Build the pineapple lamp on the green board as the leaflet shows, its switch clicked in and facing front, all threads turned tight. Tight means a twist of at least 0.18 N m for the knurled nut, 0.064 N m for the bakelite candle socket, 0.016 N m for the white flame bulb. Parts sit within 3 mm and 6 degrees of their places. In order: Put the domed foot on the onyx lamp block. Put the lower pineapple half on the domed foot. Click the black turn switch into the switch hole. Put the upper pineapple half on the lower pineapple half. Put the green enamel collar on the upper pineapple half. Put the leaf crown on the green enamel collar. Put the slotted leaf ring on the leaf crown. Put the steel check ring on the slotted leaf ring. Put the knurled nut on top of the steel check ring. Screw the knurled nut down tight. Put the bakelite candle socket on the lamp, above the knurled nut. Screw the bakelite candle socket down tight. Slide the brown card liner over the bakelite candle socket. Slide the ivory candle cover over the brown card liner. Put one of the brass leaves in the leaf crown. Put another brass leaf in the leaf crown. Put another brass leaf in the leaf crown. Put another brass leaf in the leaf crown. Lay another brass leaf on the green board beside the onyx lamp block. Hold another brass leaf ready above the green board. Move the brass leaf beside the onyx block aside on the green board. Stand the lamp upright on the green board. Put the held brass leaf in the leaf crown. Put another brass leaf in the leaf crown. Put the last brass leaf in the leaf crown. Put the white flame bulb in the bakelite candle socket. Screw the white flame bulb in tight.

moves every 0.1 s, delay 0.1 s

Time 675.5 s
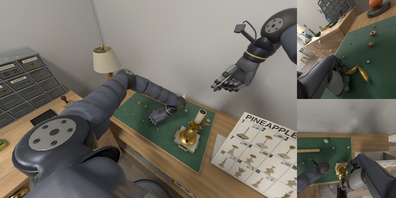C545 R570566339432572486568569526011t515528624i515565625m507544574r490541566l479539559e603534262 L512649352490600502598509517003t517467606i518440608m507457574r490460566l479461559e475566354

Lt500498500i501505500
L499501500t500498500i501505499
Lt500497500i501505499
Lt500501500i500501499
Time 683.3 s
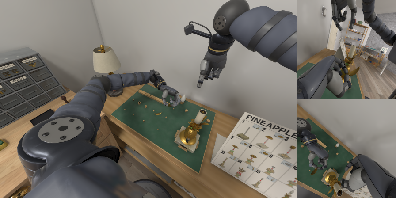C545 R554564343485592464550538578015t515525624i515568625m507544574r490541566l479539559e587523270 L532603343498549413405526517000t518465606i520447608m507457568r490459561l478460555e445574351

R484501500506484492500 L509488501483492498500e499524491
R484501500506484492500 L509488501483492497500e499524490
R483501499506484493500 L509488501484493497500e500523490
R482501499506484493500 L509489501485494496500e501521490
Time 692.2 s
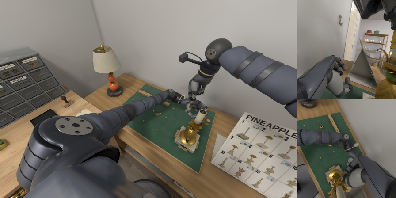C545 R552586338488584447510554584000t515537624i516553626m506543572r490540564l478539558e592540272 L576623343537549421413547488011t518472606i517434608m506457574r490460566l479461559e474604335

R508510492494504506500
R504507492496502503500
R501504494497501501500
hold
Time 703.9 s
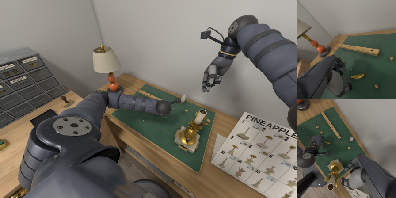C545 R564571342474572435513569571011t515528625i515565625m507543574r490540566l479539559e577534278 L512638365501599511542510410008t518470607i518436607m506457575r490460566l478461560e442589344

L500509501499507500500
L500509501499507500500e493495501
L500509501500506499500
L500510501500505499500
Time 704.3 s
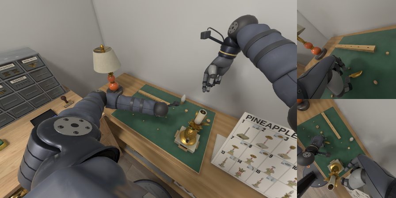C545 R564571342474572435513569571011t515528625i515565625m507543574r490540566l479539559e577534278 L512642365502600509533508406008t518470607i518436607m506457575r490460566l478461560e439588344

L500511500500504500500
L500510500500502500500
L500509500
L500508500
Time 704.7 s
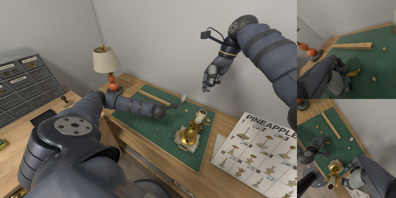C545 R564570342474572435513569571011t515528625i515565625m507543574r490540566l479539559e577534278 L512647365503600509528508404008t518470607i518436607m506457575r490460566l478461560e438588344

hold
hold
hold
L501501499500501500500t500495499i500504500
L502501499500503500500
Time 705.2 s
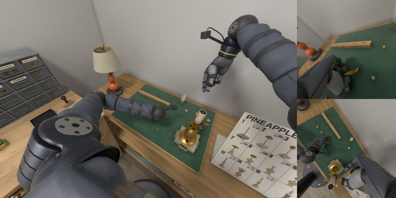C545 R564570342474572435513569571011t515528625i515565625m507543574r490540566l479539559e577534278 L512649365503600509528508404008t518470607i518436607m506457575r490460566l478461560e438589343

Li501505501
Lt500498500i501505500
Li501505500
Lt500499500i501506499
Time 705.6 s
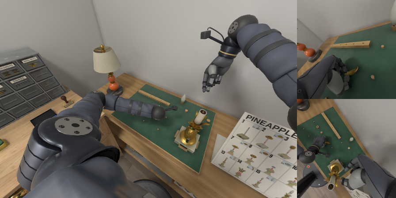C545 R564570342474572435513569571011t515528625i515565625m507543574r490540566l479539559e577534278 L512649366503599510525508404001t518465606i518439609m506457575r490460566l478461560e438589343

R501500500 Lt500498500i500506499
Lt500498500i500506499
Lt500501499i500501499
Lt500499498i500502498m500500498r500500498l501500499
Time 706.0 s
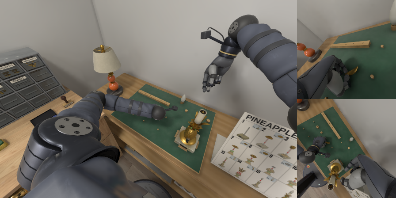C545 R564571342474572435513569571011t515528625i515565625m507543574r490540566l479539559e577534278 L512649365503600509525508404000t517464607i518444608m506457575r490460566l478461560e438589343

L500500500t500499499i500501499m500500499r500500499l500500499
L500498500t500499501i500500501m500500501r500500501l499500500
Lt500501501i500498501m500500501r500500501l500500501
Lt500503502i499496501
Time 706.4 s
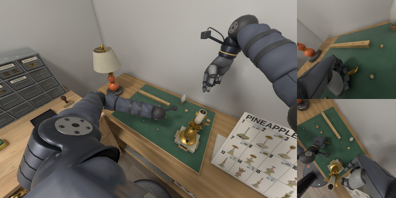C545 R564570342474572435513569571011t515528625i515565625m507543574r490540566l479539559e577534278 L512649365503600509525508404000t517464606i519444608m506457574r490460565l478461559e438589343

Lt500504500i499493500
Lt500502499i499495499
Lt500501499
hold
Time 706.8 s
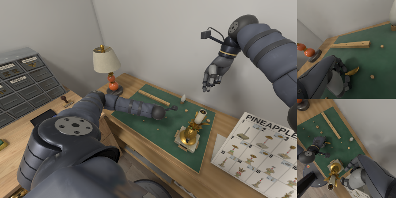C545 R564570342474572435513569571011t515528625i515565625m507543574r490540566l479539559e577534278 L512649365503600509525508404005t517468607i518438608m506457574r490460566l478461560e438589343

hold
L499500500502501500500t500495500i501505500
L499500500503501501500
L499500500502501501500i500505500
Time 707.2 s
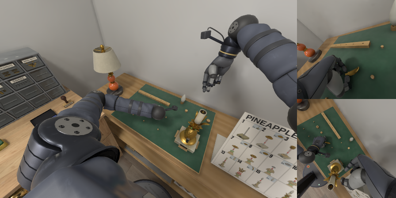C545 R564570342474572435513569571011t515528625i515565625m507543574r490540566l479539559e577534278 L512649365503599509525508404005t517468606i518438608m506457574r490460566l478461560e437589343

Li500505500
Li500505500
Lt500503499i500501499
Lt500501498i500501498m500500498r500500498l501500498
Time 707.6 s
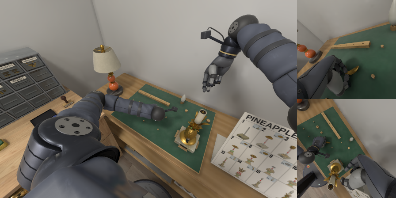C545 R564570342474572435513569571011t515528625i515565625m507543574r490540566l479539559e577534278 L512649365503599512524511403000t517463607i518444609m506457574r490460566l478461560e437589343

Lm500500497r500500497
Lt500498499i500503499m500500497r500500497l500500497
Lm500500497r500500497
Li500502500m500500497r500499498l500499498
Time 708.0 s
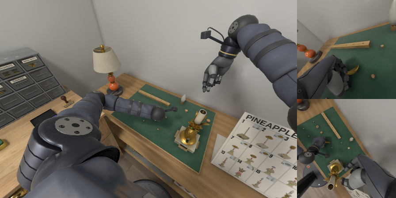C545 R564571342474572435513569571011t515528625i515565625m507543574r490540566l479539559e577534278 L512649365503599512524511403000t517465605i519445607m506457572r490460563l479461557e437589343

Lr500499498
hold
Lt500498500m500499499
Li500502499
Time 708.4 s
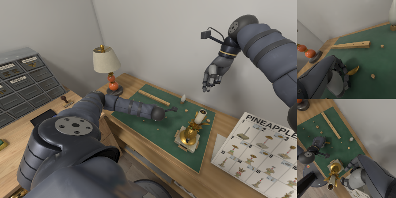C545 R564570342474572435513569571011t515528625i515565625m507543574r490540566l479539559e577534278 L512649365503599512524511403000t517464605i519446607m507457569r490459561l479460555e437589343

hold
L500499500
L500498500
L500496500
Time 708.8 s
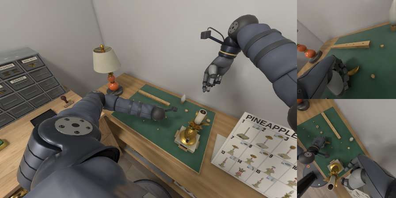C545 R564570342474572435513569571011t515528625i515565625m507543574r490540566l479539559e577534278 L512649365503599512524511403000t517464606i519446607m507456568r490459561l479460555e437589343

L500495500
L500493500
L500491499t501498499
L500488499
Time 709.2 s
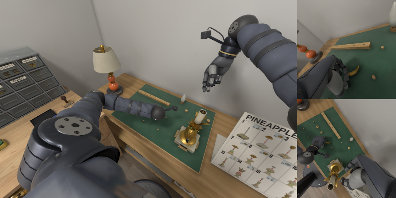C545 R564570342474572435513569571011t515528625i515565625m507543574r490540566l479539559e577534278 L512646366503599512524511403000t517463606i519447607m507456568r490459561l479460555e437588343

L500484500
L500484500
L500487500
L500493500
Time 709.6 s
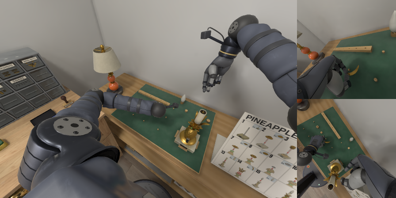C545 R564570342474572435513569571011t515528625i515565625m507543574r490540566l479539559e577534278 L512640365503599512524511403000t518463606i519447607m507456568r490459561l479460555e437587344

L500497500
hold
hold
hold
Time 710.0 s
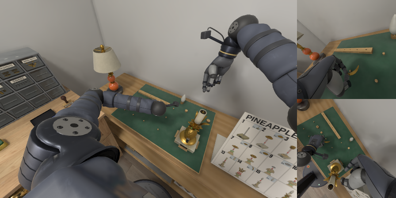C545 R564570342474572435513569571011t515528625i515565625m507543574r490540566l479539559e577534278 L512638365503599512524511403000t518463606i519447607m507456568r490459561l479460555e437586344

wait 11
Rt500497500i500503500 L501497500500502499500
L503493500500504499500
L505487500500508498500e494489503
L508482501499512497500
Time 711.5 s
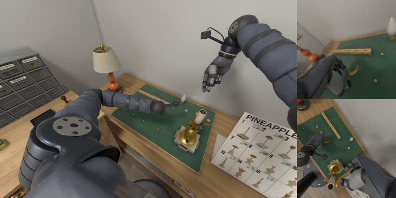C545 R564570342474572435513569571015t515526625i515568625m507543574r490540566l479539559e577534278 L513637365504599512519511402000t518463606i519447607m507456568r490459561l479460555e436585345

L509480502498514496500
L511480501498516494500
L511481501497517493500
L511482502496517493500
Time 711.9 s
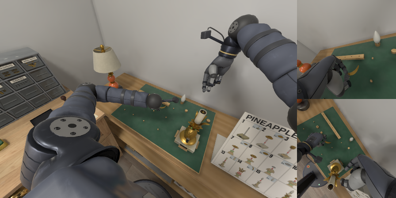C545 R564570342474572435513569571015t515525625i515568625m507543574r490540566l479539559e577534278 L517628366513599507498507400000t518463606i519447607m507456568r490459561l479460555e431579345

L511484502496517492500
L511485502496517492500
L511486502495516492500
L511486501494516492500
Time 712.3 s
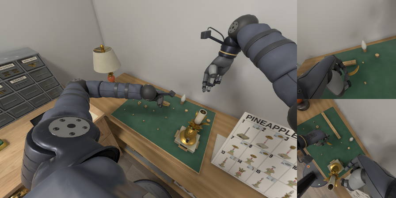C545 R564570342474572435513569571015t515525625i515568625m507543574r490540566l479539559e577534278 L523621366524597496473503404000t518463606i519447607m507456568r490459561l479460555e424573344

L511487501493516491500
L511487502492515491500
L511488501491515492500
L511488501491514492500
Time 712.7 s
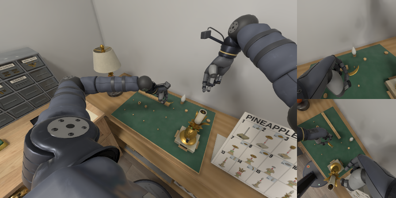C545 R564570342474572435513569571015t515525625i515568625m507543574r490540566l479539559e577534278 L528616366533592479452497413000t518463606i519447607m507456568r490459561l479460555e420569343

L512488501491514492500
L512488501490514492500
L511489501489513492500
L511489500488512493500
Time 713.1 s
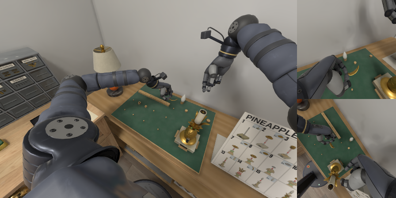C545 R564570342474572435513569571015t515525625i515568625m507543574r490540566l479539559e577534278 L533610366537583459434492425000t518463606i519447607m507456568r490459561l479460555e421568344

L512489499487512493500
L512490498486511493500e518506507
L512490497486510493500e519508506
L512490497485510494500
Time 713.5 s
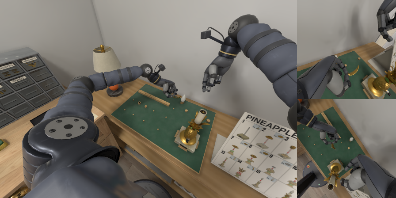C545 R564570342474572435513569571015t515525625i515568625m507543574r490540566l479539559e577534278 L538605365536569437421486440000t518463606i519447607m507456568r490459561l479460555e428571347

L511492496484509495500
L512491496484508495500
L512492495483507496500
L512492494483506497500
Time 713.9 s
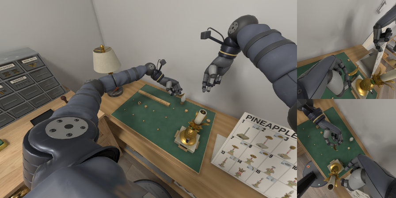C545 R564571342474572435514569571015t515525625i515568625m507543574r490540566l479539559e577534278 L543601362531549419413481455000t518463606i519446607m507456568r490459561l479460555e438576349

L512493494482505497500
R500500500501500501500 L513493493482505497500
R501499501502501501500 L513494492482504498500
R503499502503502502500 L512494491482503499500
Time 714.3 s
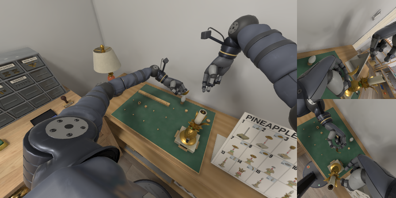C545 R564571343474572436513568572015t515525625i515568625m507543574r490540566l479539559e578534278 L549596359526524406409474468000t518463606i519446607m507456568r490459561l479460555e448581349

R505498504506503504500 L512495490481501500500t499499500i501503499
R507498506509504506500 L512495490481500500500
R510498508511506508500e527500486 L512495490482500500500
R511500509513506510500e530500484 L511496490484499500500
